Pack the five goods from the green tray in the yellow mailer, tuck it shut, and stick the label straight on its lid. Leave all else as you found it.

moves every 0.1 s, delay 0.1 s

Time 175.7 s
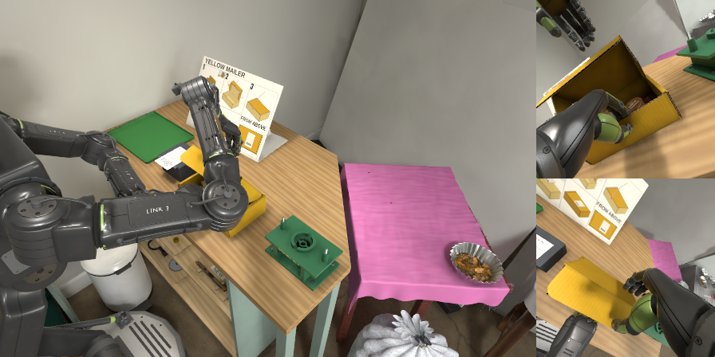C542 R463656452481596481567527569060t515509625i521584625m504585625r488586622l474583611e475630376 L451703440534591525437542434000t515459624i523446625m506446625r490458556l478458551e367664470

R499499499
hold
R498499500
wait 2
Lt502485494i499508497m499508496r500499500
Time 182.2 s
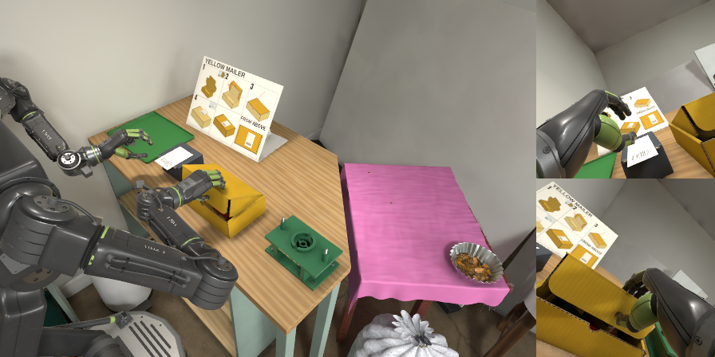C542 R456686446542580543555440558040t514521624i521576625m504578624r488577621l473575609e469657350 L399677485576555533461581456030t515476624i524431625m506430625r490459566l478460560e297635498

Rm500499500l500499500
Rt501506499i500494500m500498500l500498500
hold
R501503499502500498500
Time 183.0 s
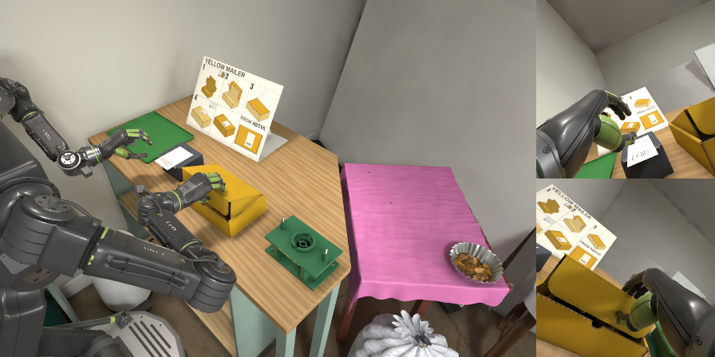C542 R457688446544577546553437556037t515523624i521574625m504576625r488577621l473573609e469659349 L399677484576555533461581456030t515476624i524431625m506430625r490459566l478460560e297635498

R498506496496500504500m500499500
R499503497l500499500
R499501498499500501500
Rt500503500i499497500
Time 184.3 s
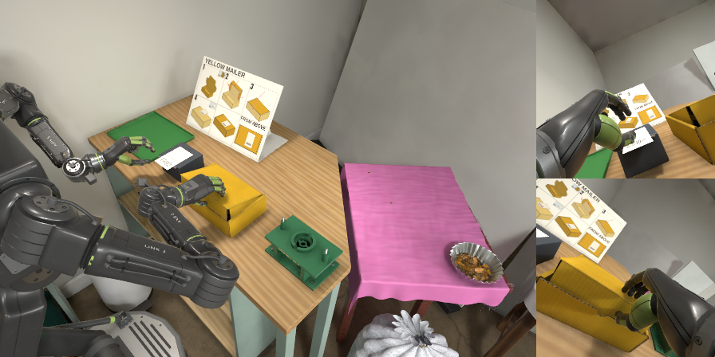C542 R455691444531589532562455565040t515522624i521577626m504577625r488579621l472574609e470657350 L399686486577555533460581456026t515473624i524432625m506432625r490460566l479461559e300639497

R497501496490500509500i500511499m500512500r500504500 L501524502
R497501496491500509500i500509499m500510500r500502500e505491506 L503522504
R497503496491500508500m500501500 L504520506
R498505497492500507500i500501500 L506513508
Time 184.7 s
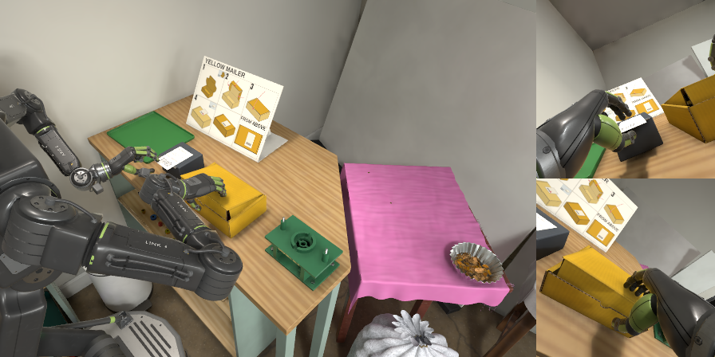C542 R453692442518596519567474570065t515510624i521589625m504591625r488585621l472586609e472653352 L400697487577555533460581456028t515474624i524432625m506431625r490460566l479460559e304644497

R499505498493500507500i500499501m500495501 L508506509
R499506498494500506500i500496501m500494501 L509502509
R499507498495500505500i500495500 L509499508
R499507498497500503500i500496500m500495500 L505498504
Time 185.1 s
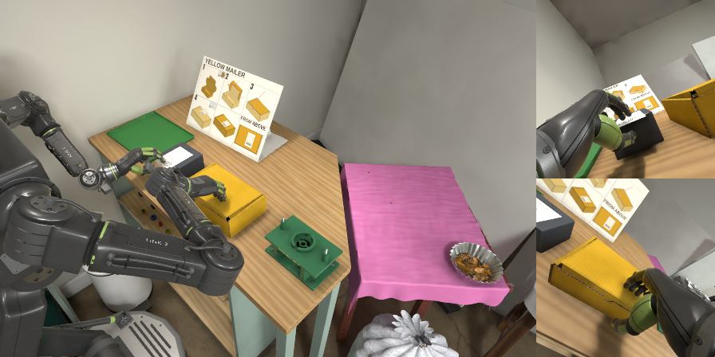C542 R452695441509599509568488572063t515509624i521587625m504589626r488585621l472586609e473652354 L404701492577555533460581456028t515474624i524432625m506431625r490460566l479460559e307646497

R499507498498500502500
R499507499
R500505499m500497500
R499503499m500498500
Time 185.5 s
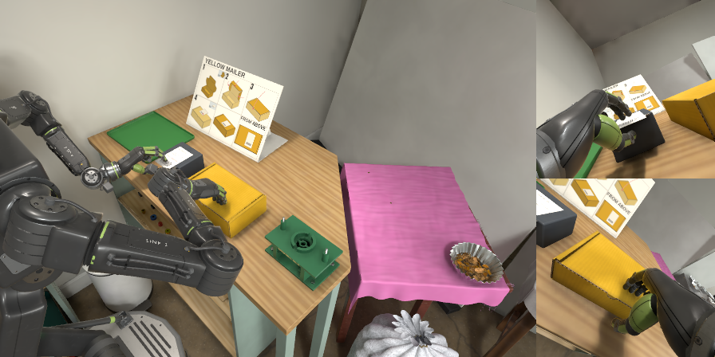C542 R452698441507600506569491572060t515509624i521584625m504586625r488585621l472586609e472652354 L404700493577555533460581456028t515474624i524432625m506431625r490460566l479460560e308646497

R499503498 L500499500
Rm500499500
L500499499500501500500
L500499499
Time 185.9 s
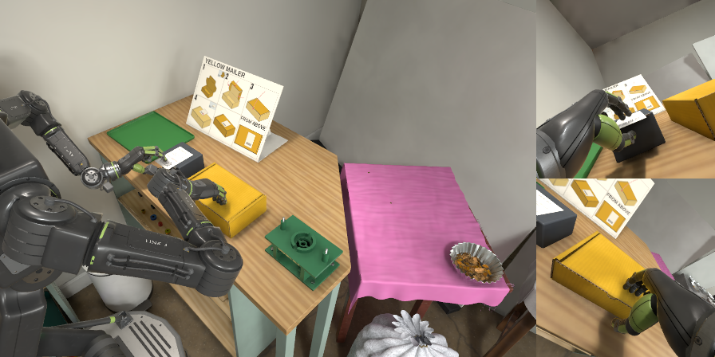C542 R452698441507600507569490572061t515509624i521584625m504586625r488585621l472586609e472653354 L405700493577555532460581456028t515474624i524432625m506431625r490460566l479460559e308646497

hold
Rm500499501
hold
L499500499
Rm500500501
hold
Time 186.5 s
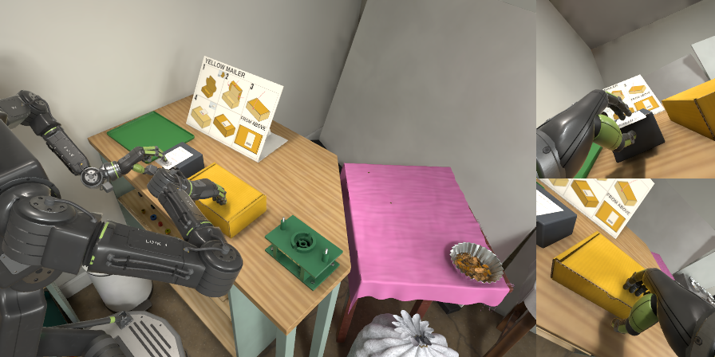C542 R452698441507600507569490572061t515509624i521585625m504586625r488585621l472586609e472653354 L404701493577555532460581457028t515474624i524432625m506431625r490460566l479460559e307645497

hold
R500491499t500512500i500488500m500488500r500488500l500487500 L501500500t500496500i500505500m500504500e504498501
R501478499
R508470500500499501500t500511500i500488500m500488500r500488500l500489500 L501499499t500496500i500505500m500504500
R515472499500499502500t500510500i500488500m500488500r500488500l500488500 Lt500497500i500505500m500504500
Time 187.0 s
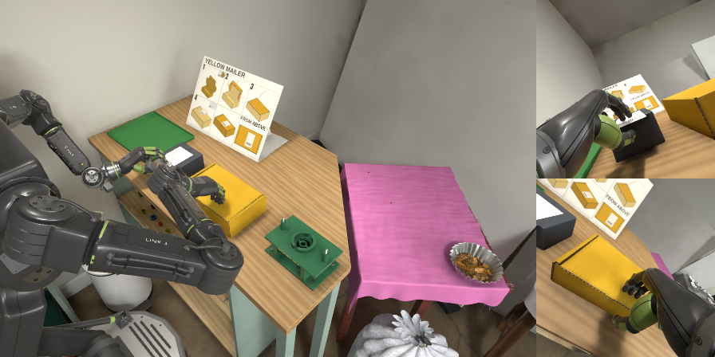C542 R452694441506600506569491572043t515518624i521575625m504577625r488576622l472576609e473651354 L405701493577555532460581457022t515472624i524436625m506434625r490460566l479460560e308645497

R525478500501499502500t500509500i500488500m500488500r500488500l500488500e509481488 Lt500497500i500505500m500504500
R534485501502499503500t500510500i500488500m500488500r500489500l500490500 Lt500497500i500505500m500504500
R538489502502498504500t500510500i500494500m500495500r500495500 Lt500497500i500505500m500499500
R539490503502498503500t500504500i500496500m500495500r500496500 Lt500497500i500505500
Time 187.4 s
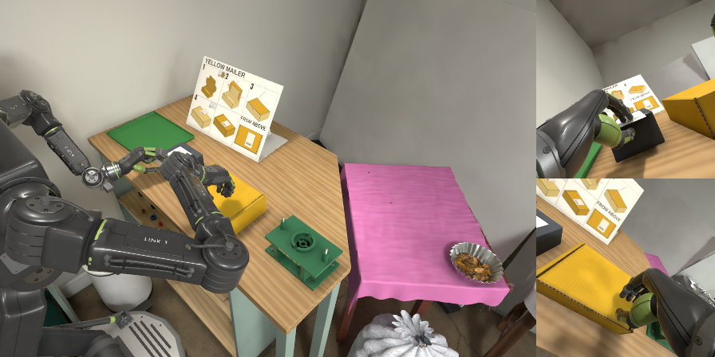C542 R463685442503600508568493573017t515529625i521561626m504562625r487561622l472562609e476643349 L405701493577555532460581457013t515468624i524442625m506437625r490460566l479460559e308645497

R538491502502498503500t500502500m500499500r500498500l500499500 Lt500497500i500506500
R538491502502498503500t500504498i500497499m500497499 Lt500496500i500500499
R536491502502499503500t500502500i500500499m500499500
R531492502502499503500i500501500 Lt500496500i499499499
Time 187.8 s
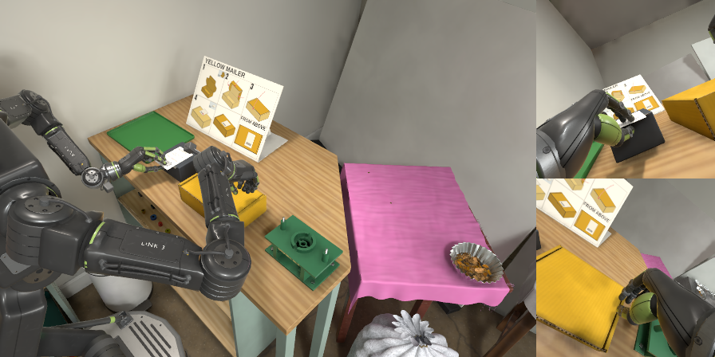C542 R480681443497599510565494575007t515535624i521557625m504558625r488558622l472560609e477639344 L405701493577555532460581457009t515464624i525445626m506436625r490460566l479460559e308645497

R518495500 Lt500496500
hold
Lt500496500
Lt500498499m500501499r500500499
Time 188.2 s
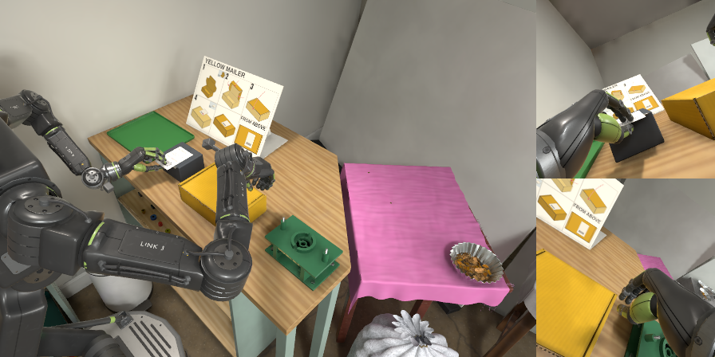C542 R489679444494599512565495576007t515536625i521558625m504558625r488558622l472560609e478637343 L405701493577556532460581457006t515460624i524443625m506436625r490460566l479460559e308645497

Lt500494498i499504499m500503499r500500497l500500498
Lm500504499
Lt500494498i499505498r500500497l500500497
Li499505498m500504499r500500497
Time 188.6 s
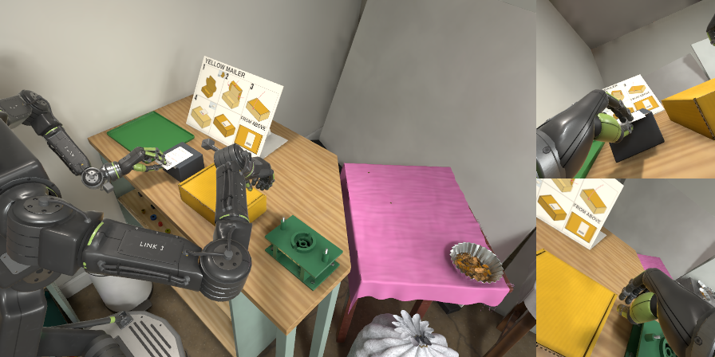C542 R488679444494599512565495576007t515536625i521558625m504558625r488558622l472560609e478637343 L405701493577555532460581457003t515458624i524443625m506438625r490460564l479460558e308645497

R499499500 Lt501493497i499506498r500500497l500500498
Lt501492497m500505498r500500497l500499498
R499499500 Lr500500497l501499498
Ll500499498
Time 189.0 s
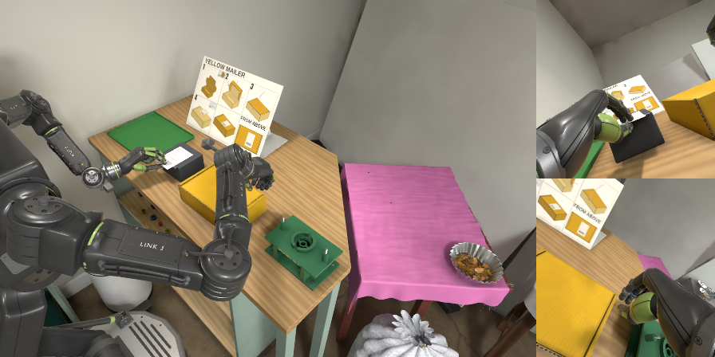C542 R488679444494599512565495576007t515536625i521558625m504558625r488558622l472560609e478637343 L405701493577555532460581457001t516457623i524444625m506438625r491460561l479460555e308645497

Lr500499497l500500498
Ll500500498
L499496500l500499498
L499487499r499499499
